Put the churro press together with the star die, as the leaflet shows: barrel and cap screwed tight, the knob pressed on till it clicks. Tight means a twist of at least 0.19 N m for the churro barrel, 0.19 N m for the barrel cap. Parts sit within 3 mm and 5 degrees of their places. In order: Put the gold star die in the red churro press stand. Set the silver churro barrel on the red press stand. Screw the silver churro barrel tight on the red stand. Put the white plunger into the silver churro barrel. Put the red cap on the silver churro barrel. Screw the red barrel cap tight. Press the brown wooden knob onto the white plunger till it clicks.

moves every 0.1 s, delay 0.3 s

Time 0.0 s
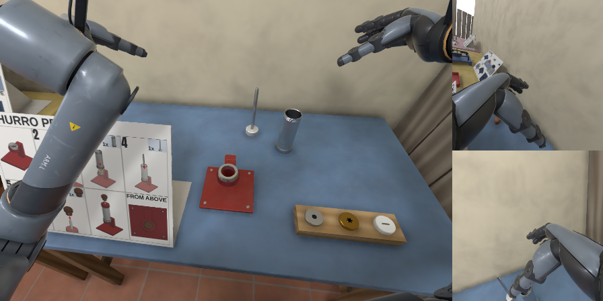C547 R563538358440558554560488579096t517487622i529606624m506607625r482607621e611586272 L445539363533550580589513455096t517513622i529394624m506393625r482393621e407590281

hold
R500499500 L500499500
R500496500e500496500 L500496500e500496500
R500492500e500492500 L500492500e500492500
R500488499e500488499 L500488499e500488499
R500484499e500485499 L500485499e500485499
R500481500e500481500 L500481500e500481499
R500478500e500478501 L500478500e500478501
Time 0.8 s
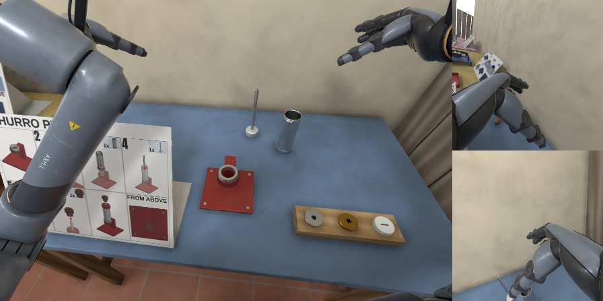C547 R563538358440558554560488579096t517487622i529606624m506607625r482607621e611586272 L445539363533551580589513455096t517513622i529394624m506393625r482393621e407590281

R500475500e501475502 L500474500e501476503
R500474500e501475503 L500474500e501476503
R500476500e501477502 L500476500e501477502
R500478500e500479501 L500479499e500479500
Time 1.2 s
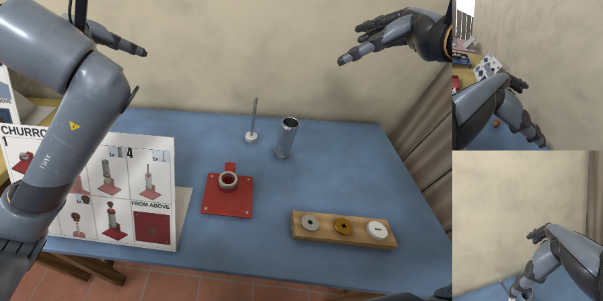C547 R563537358440558554560488579096t517487622i529606624m506607625r482607621e612586272 L445538363533551580589513455096t517513622i529394624m506393625r482393621e407590282

R499479499e500479500 L500479499e500480500
R499481499e500481499 L499481500e500480499
R500480500e500480499 L499480500e500480500
R500480500e500480500 L500480500e500480499
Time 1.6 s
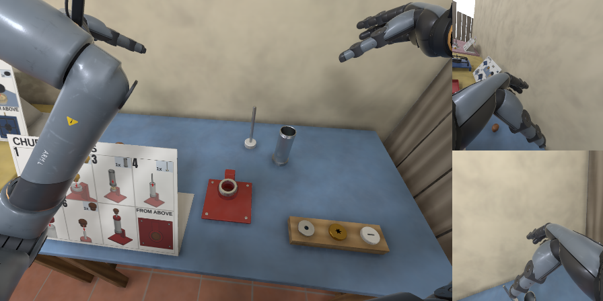C547 R563536358440558554560488579096t517487622i529606624m506607625r482607621e612584273 L445537363533551580589513455096t517513622i529394624m506393625r482393621e407588282

R500479500e500479500 L501479500e500479500
R500480500e500480499 L500480500e500480499
R500478500e500479500 L500478500e500479500
R500477500e500478501 L500477500e500478501
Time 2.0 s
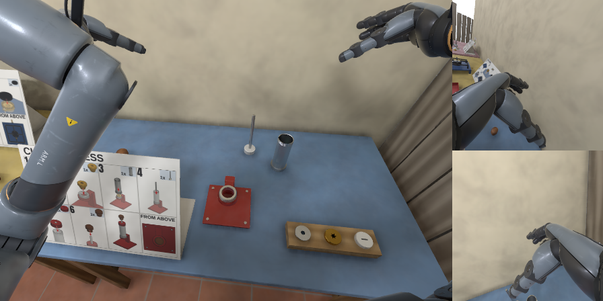C547 R563537358440558554560488579096t517487622i529606624m506607625r482607621e612584273 L445537363533551580589513455096t517513622i529394624m506393625r482393621e407588282

R500478500e500479500 L500478500e500479500
R500479500e500479500 L499479500e500479500
R500480499e500480500 L500479499e500479500
R500480499e500480500 L500480499e500480500
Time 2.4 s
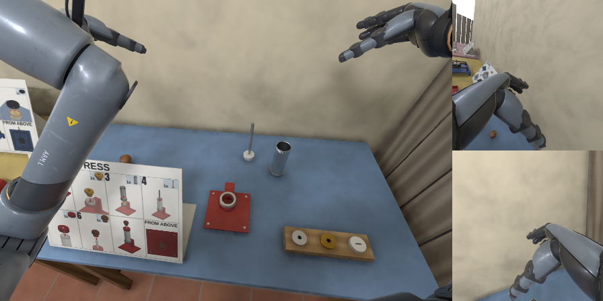C547 R563536358440558554560488579096t517487622i529606624m506607625r482607621e612585273 L445537363533551580589513455096t517513622i529394624m506393625r482393621e407589282

R500481500e500481499 L500481500e500481499
R500479500e500479500 L500479500e500479500
R500479500e500479500 L500480500e500479499
R500479500e500479500 L500480500e500479499
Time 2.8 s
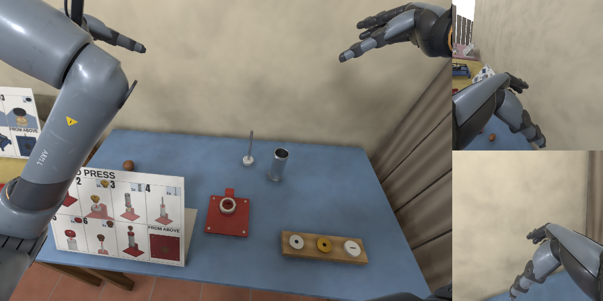C547 R563536358440558554560488579096t517487622i529606624m506607625r482607621e612584273 L445537363533551580589513455096t517513622i529394624m506393625r482393621e407588282

R500479500e500479500 L500479500e500479500
R500479500e500479500 L500478499e500479500
R500478500e500479500 L500478499e500479500
R500478499e500479500 L500478500e500478500
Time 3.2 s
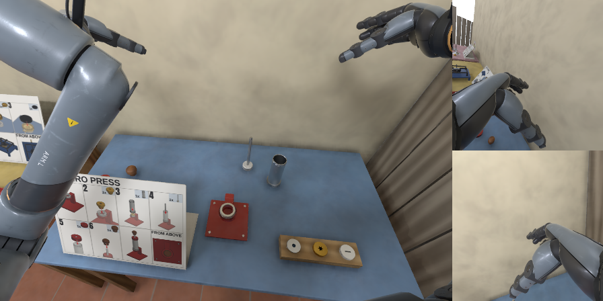C547 R563537358440558554560488579096t517487622i529606624m506607625r482607621e612584273 L445537363533551580589513455096t517513622i529394624m506393625r482393621e407588282

R499479499e500479500 L500479500e500479500
R499480500e500480499 L500480500e500480499
R500478500e500478500 L500478500e500479500
R500479500e500479500 L500479500e500478500
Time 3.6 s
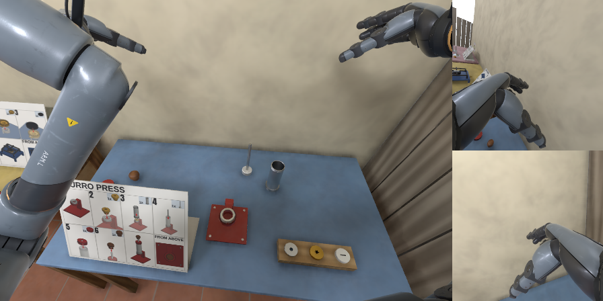C547 R563536358440558554560488579096t517487622i529606624m506607625r482607621e612584273 L445537363533551580589513455096t517513622i529394624m506393625r482393621e407588282

R500480500e500480499 L500480500e499480499
R500483500e499483497 L500483500e499482497
R500487499e499486497 L499487499e499485496
R500491499e499491498 L499491499e499490498
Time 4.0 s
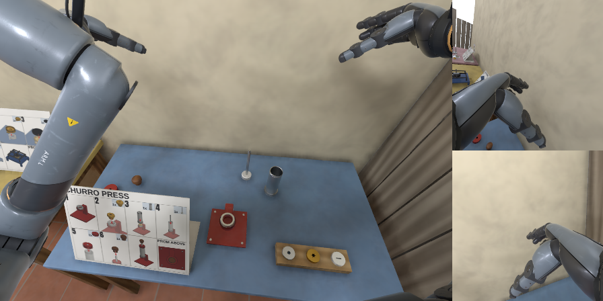C547 R563537358440558554560488579096t517487622i529606624m506607625r482607621e612585273 L445538363533551580589513455096t517513622i529394624m506393625r482393621e407589282

R500495500e500495500 L500495500e500494500
hold
hold
hold
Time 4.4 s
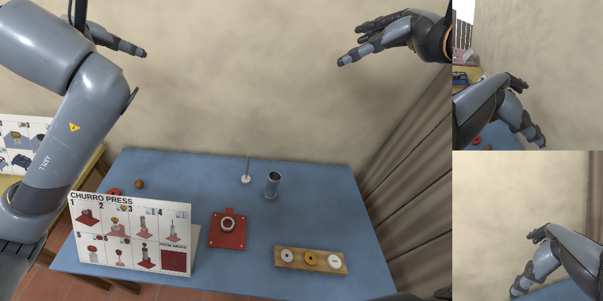C546 R563538358440558554560487579096t517487622i529606624m506607625r482607621e611586272 L445539363533550580589513455096t517513622i529394624m506393625r482393621e407590281

hold
hold
hold
R499501500500500502500
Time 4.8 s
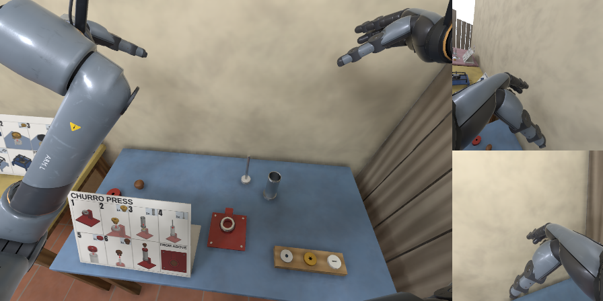C547 R563538358440558554560488579096t517487622i529606624m506607625r482607621e611586272 L445539363533551580589513455096t517513622i529394624m506393625r482393621e407590281

R497503502499500505500
R495507504498500509500e499504496
R494510506497501512500e500505493
R492513506497501516500e498508492
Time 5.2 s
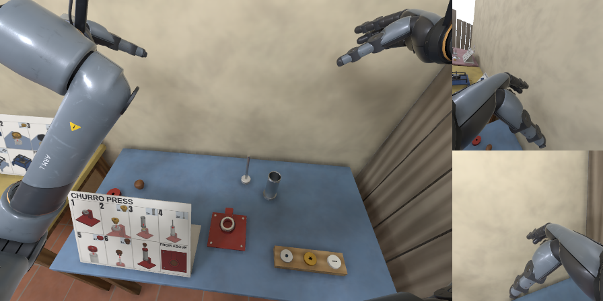C547 R562539358438557554560490579096t517487622i529606624m506607625r482607621e611587272 L445539363533551580589513455096t517513622i529394624m506393625r482393621e407590281

R490515506496502521500e497511490
R490518507494502525500e496513488
R490521508492503529500e495514486
R490523508491504532500e494515484
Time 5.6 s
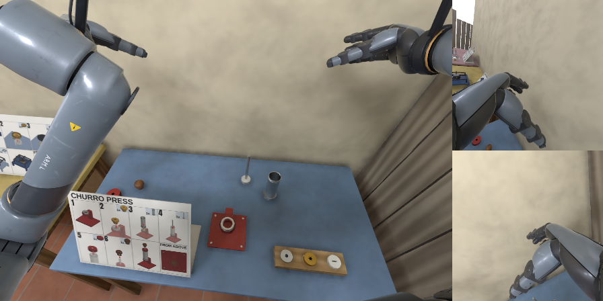C547 R558544361427543553562509578096t517487622i529606623m506607625r482607621e610591268 L445539363533551580589513455096t517513622i529394624m506393625r482393621e407590281

R491526507490505536500e493516481
R492528507488506539500e492517479
R495530506485508543500e491517477
R498533504484510546500e490516474
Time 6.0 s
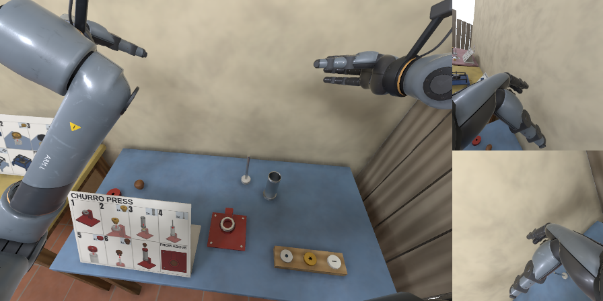C547 R554552364416512554552546572096t517487622i529606623m506607625r482607621e608597261 L445539363533551580589513455096t517513622i529394624m506393625r482393621e407590281

R501537503482511548500e489516471
R504540501480512551500e487515469
R508543499479514553500e486513467
R511547496478515554500e485512465
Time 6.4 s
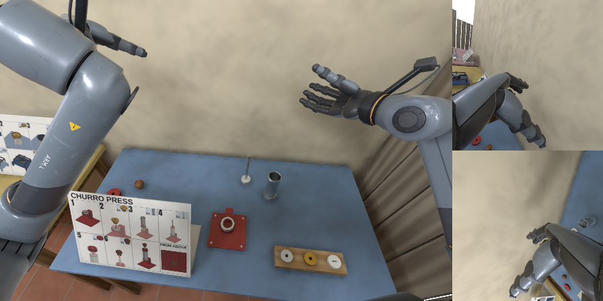C547 R553567368435468569507588547096t517487622i529606623m506607625r482607621e603604251 L445539363533551580589513455096t517513622i529394624m506393625r482393621e407590281

R513551492477517556500e484510464
R514554488477518557500e482507463
R515556484478520558500e481505463
R515559480479521558500e480503463
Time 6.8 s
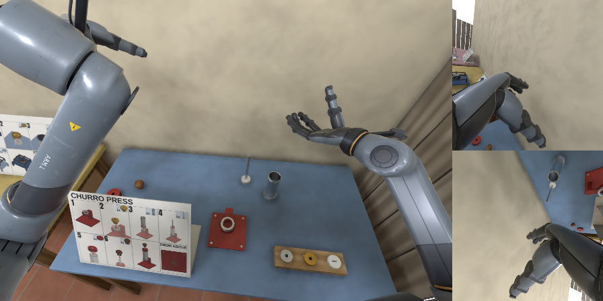C547 R559585367480459589449582526096t517487622i529606623m506607625r482607621e596609236 L445539363533551580589513455096t517513622i529394624m506393625r482393621e407590281

R514560475480523557500e480501464
R514560471482524556500e479498464
R512558467484526554500
R510556463486527552500e478494467
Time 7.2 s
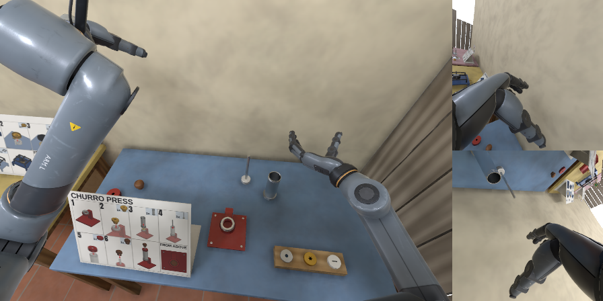C547 R567611359532496595408524532096t517487622i529606623m506607625r482607621e587611220 L445539363533551580589513455096t517513622i529394624m506393625r482393621e407590281

R508553460488529550500e476493468
R507550458490529547500e476491471
R505546457492530543500e477490474
R503541458494530539500e479490476
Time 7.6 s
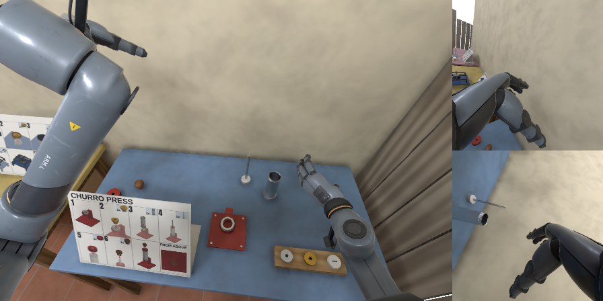C547 R572637343548549573434466567096t517487622i529606623m506607625r482607621e578608206 L445539363533551580589513455096t517513622i529394624m506393625r482393621e407590281

R503537458496530535500e480489479
R502533460497529531500e480489481
R501528462498527527500e482490484
R500524465499525523500e484491486
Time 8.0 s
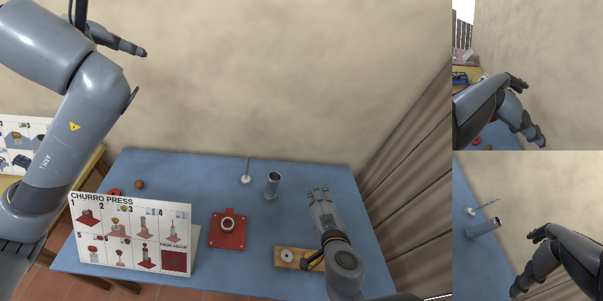C547 R574657324535581548496451587096t517487622i529606623m506607625r482607621e568604196 L445539363533551580589513455096t517513622i529394624m506393625r482393621e407590281

R499520469499522519500e485491489
R499516473499519515500e487492491
R500513477499517512500e489494493
R499510481500513509500e492495494
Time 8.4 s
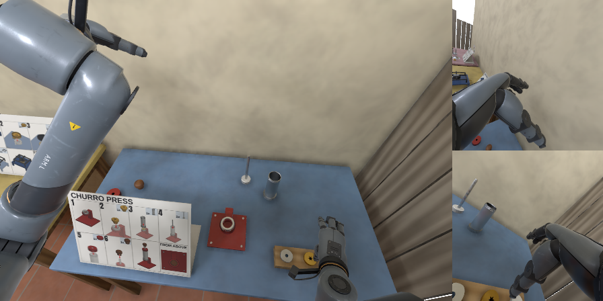C547 R573668308518591536544460580096t517487622i529606623m506607625r482607621e561600190 L445539363533551580589513455096t517513622i529394624m506393625r482393621e407590281

R499507486500509506500e494496496
R500504492500505503500e496498498
Re498500500
R500500500499501500500
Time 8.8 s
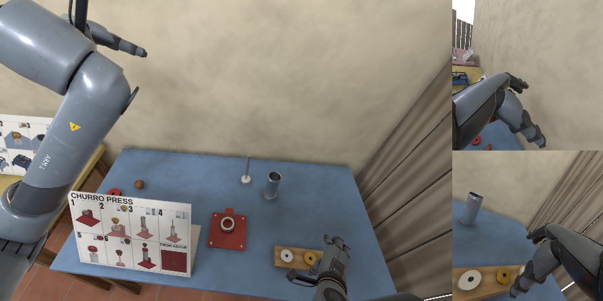C547 R573673300512594533565468569096t517487622i529606623m506607625r482607621e558597187 L445539363533551580589513455096t517513622i529394624m506393625r482393621e407590281

hold
R500500500500500500500
R500500500
Rm500496500
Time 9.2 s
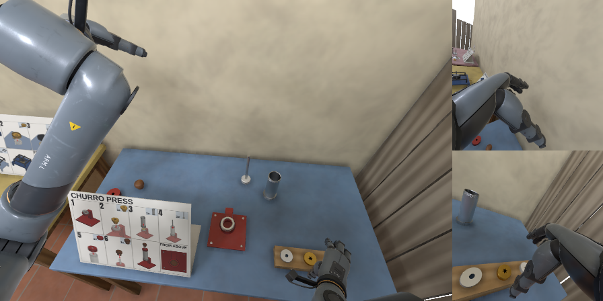C547 R573673299512594532567469567096t517487622i529606623m506607625r482607621e556597187 L445539363533551580589513455096t517513622i529394624m506393625r482393621e407590281

Rm500476498r501484502
Rm500450481r504457493
Ri500499500m500446458r505439466
Rm500466458r503453449
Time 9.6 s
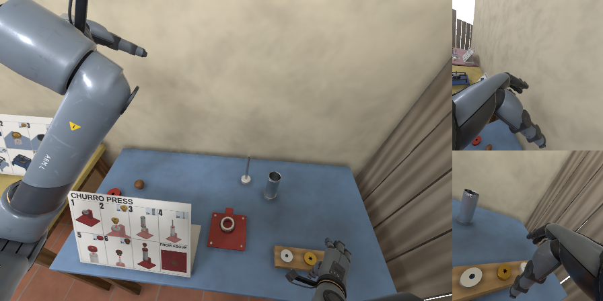C547 R573673299511594532567469567096t517487622i529606623m506599625r482603622e557597187 L445539363533551580589513455096t517513622i529394624m506393625r482393621e407590281

Rm500488474r501479457
Rm500497492
Rm500499495r500500492
Rt500501500i500496501
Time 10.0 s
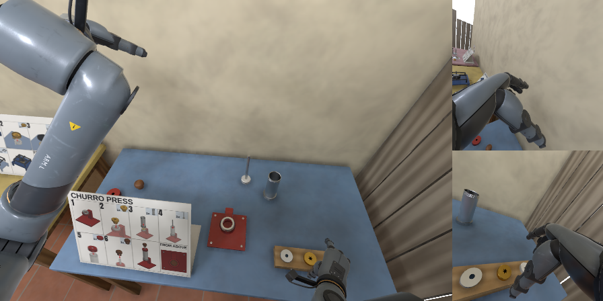C547 R573673299511594532567469567071t517487622i529605624m506545580r487540574e557597187 L445539363533551580589513455096t517513622i529394624m506393625r482393621e407590281

R503508505498502502500t500507502i499488502e510508508
R507519512496506503500t500512502i499484499e520517519
R509533516495512505500t500514502i499487496e522526531
R510543516494516506500t500510500i499489489e520529539
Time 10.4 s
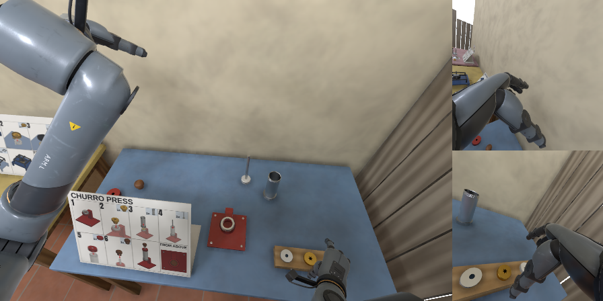C546 R574675301510595530569471566063t517491623i528596625m506544575r487540567e559598188 L445539363533550580589513455096t517513622i529394624m506393625r482393621e407590282

R508538514488515507500i500495493e519526539
R505527509481511508500i500496493e519520537
R501522504482506507500t500501495i500497494e512514529
R499520501489503504500t500507490e503510520
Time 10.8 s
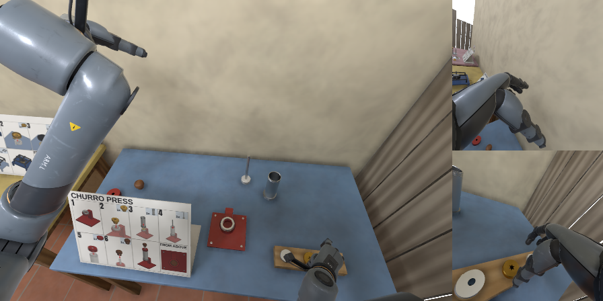C547 R577690306507598519582484554043t517504625i527582616m506544575r487540567e567610203 L445539363533551580589513455096t517513622i529394624m506393625r482393621e407590281

R500513500495501502500t500510489i500499500e499506510
R500505500498500501500t500511499i499492498m500500498r500500499
Rt500498499i500500499m500500499r500501500
Rt500500497i500501500
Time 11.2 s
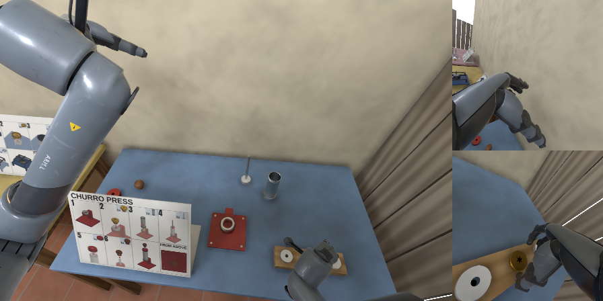C547 R577699306500600501586499551034t517511616i527579611m506544575r487540567e570614212 L445539363533551580589513455096t517513622i529394624m506393625r482393621e407590281

Rt500499494i500504501m500500501r500500501
R500501501t500501495
R501503501t500500497
R501505501
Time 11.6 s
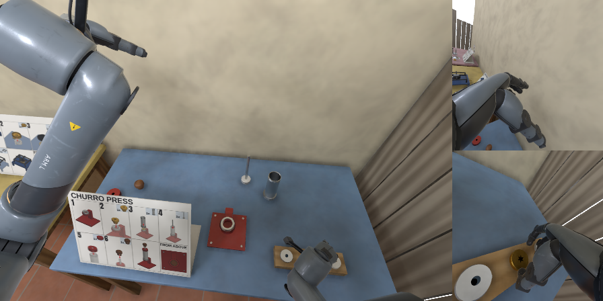C547 R577699306500600500586500551031t517513612i527578611m506544574r487541567e570614212 L445539363533551580589513455096t517513622i529394624m506393625r482393621e407590281

R501505501
R501505501
R501505500
R500505499
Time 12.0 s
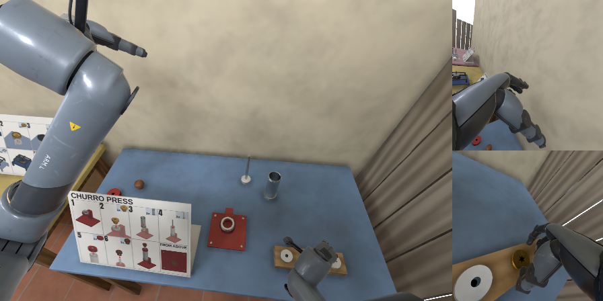C547 R577701307500600500586500551031t517513609i527579611m506544575r487540567e570615213 L445539363533551580589513455096t517513622i529394624m506393625r482393621e407590281

R500505500
R500505500
R500505500
R500505500
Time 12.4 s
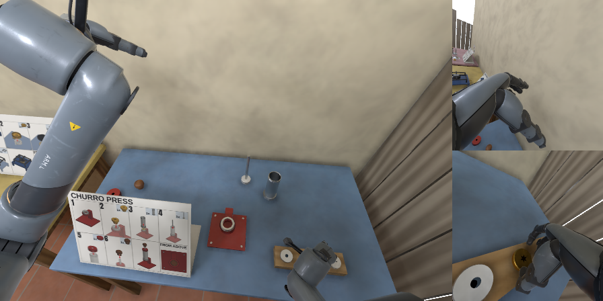C547 R577703307500600500586500551032t517513609i527579611m506544575r487540567e570615214 L445539363533551580589513455096t517513622i529394624m506393625r482393621e407590281

R500505500
R500506500
R500500500
Rt500501500
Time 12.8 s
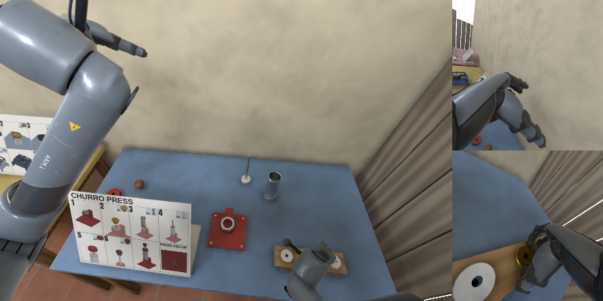C547 R577705307500600500586500551032t517513609i527579610m506544575r487540567e570616215 L445539363533550580589513455096t517513622i529394624m506393625r482393621e407590281

hold
hold
hold
hold
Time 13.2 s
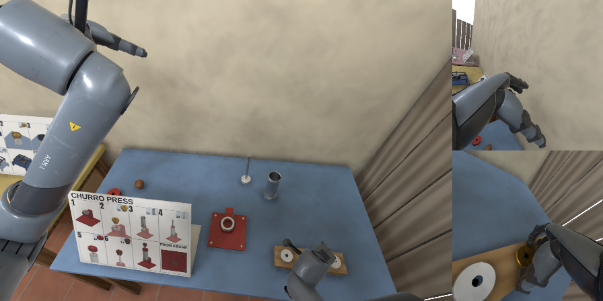C547 R577705307500600500586500551031t517514609i527579610m506544575r487540567e570616214 L445539363533551580589513455096t517513622i529394624m506393625r482393621e407590281

hold
R501501500
hold
Ri500501500
R500501500
hold
Ri500498499
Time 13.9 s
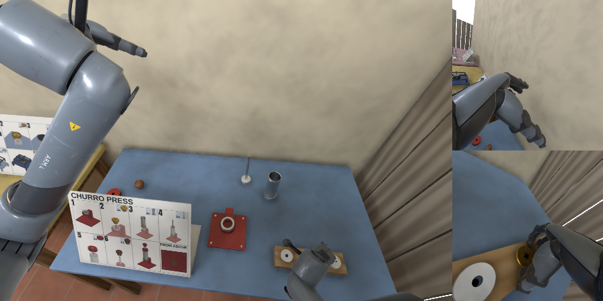C547 R577705307500600500586500551031t517514609i527579610m506544575r487540567e570616215 L445539363533550580589513455096t517513622i529394624m506393625r482393621e407590281

Rt500499500i499495499
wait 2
Ri499495499
Ri499495499
Ri499495500
Rt500504499i500498499
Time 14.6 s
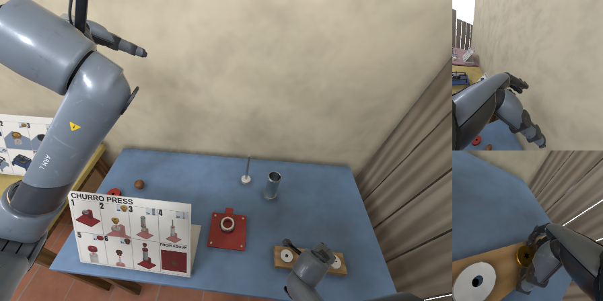C547 R577705307500600500586500551029t517513609i526574609m506544575r487540567e570616215 L445539363533551580589513455096t517513622i529394624m506393625r482393621e407590281

Rt501511498i500492497m500500497r500500497
Rt501518497i499487494
Rt502518496i499485493m500500497r500500497
Rt502519495i499483493m500500497r500500497
Rm500500497r500500497
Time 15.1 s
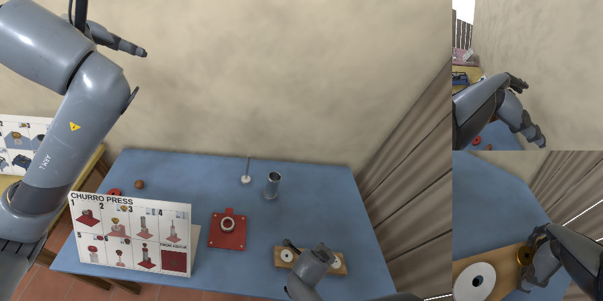C547 R577705307500600500586500551025t517516609i526571609m506544573r487540565e570616215 L445539363533550580589513455096t517513622i529394624m506393625r482393621e407590281

Rm500500497r500500497
Rm500500497r500500497
R501500501
R501493501i499482492m500500497r500501497
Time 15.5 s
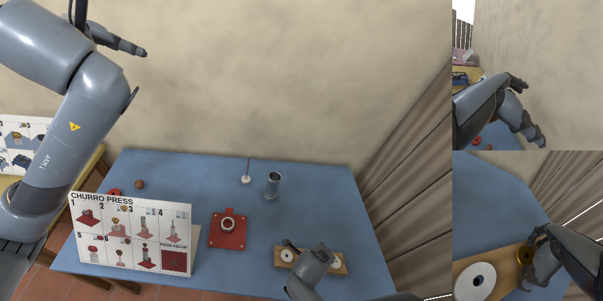C547 R577705307500600500586500551024t516517609i526571609m506544569r487540561e570616215 L445539363533550580589513455096t517513622i529394624m506393625r482393621e407590281

R501484501
R496471502500497500500m500500497
R488461505500493500500m500501498r500501499
R473458510500487500500e508494493
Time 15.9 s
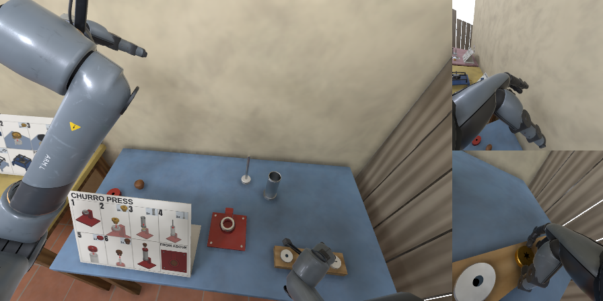C547 R577700307500600500586500552024t515517609i526571610m506544565r487541558e569615213 L445539363533551580589513455096t517513622i529394624m506393625r482393621e407590281

R459461515500481500500e509497501
R450467518499477500500e508501508
R446473520499474500500e508505514
R444478521500472501500e508507520
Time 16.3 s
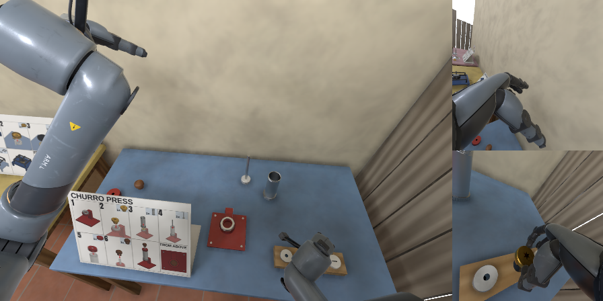C546 R566685311500600500575500566024t515517609i526571610m506545564r487542557e572613211 L445539363533550580589513455096t517513622i529394624m506393625r482393621e407590281

R443481522500471501500e508508525
R443483521500471501500e505509530
R442486521500471501500e503510535
R441490522500472501500
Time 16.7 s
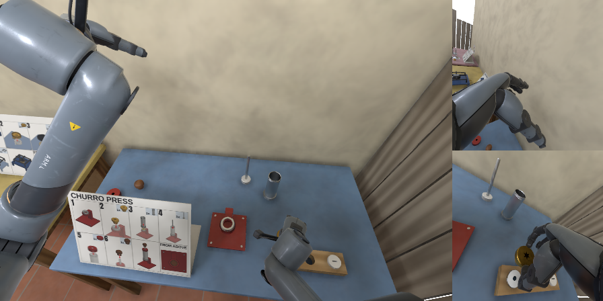C547 R543675320500600500543500590024t515517609i526571610m506545564r487542557e575616219 L445539363533551580589513455096t517513622i529394624m506393625r482393621e407590281

R441494522500474501500t505517495r500501500
R443501521500478501500
R448509519500482501500
R465516513500488501500
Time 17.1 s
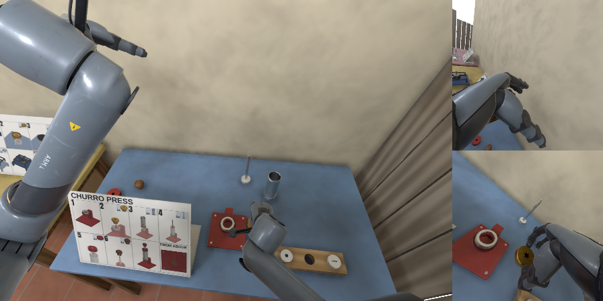C547 R518670329501600500503500600024t516517609i526571610m506545564r486542557e575620235 L445539363533551580589513455096t517513622i529394624m506393625r482393621e407590281

R483519506500494501500
R496514501500498501500
R500505500
hold
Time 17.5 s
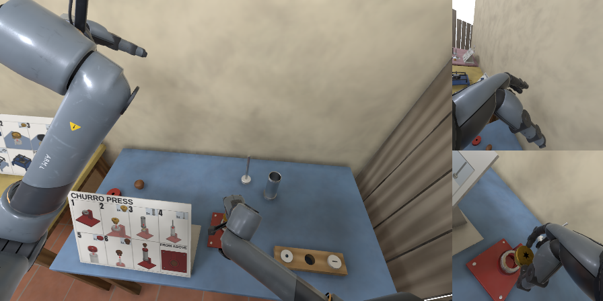C547 R503676334501600500483500599024t517517609i526571610m506545564r486543557e569623245 L445539363533551580589513455096t517513622i529394624m506393625r482393621e407590281

hold
hold
R499501500
R498504499
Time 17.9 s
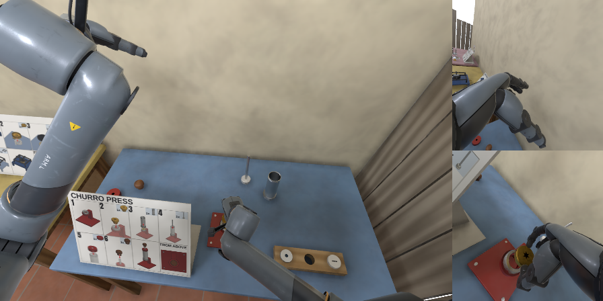C547 R502678335500600500483500599024t517517609i526571610m506545564r486543557e569623246 L445539363533551580589513455096t517513622i529394624m506393625r482393621e407590281

R498505498
R499504499
R500504499
R500504500
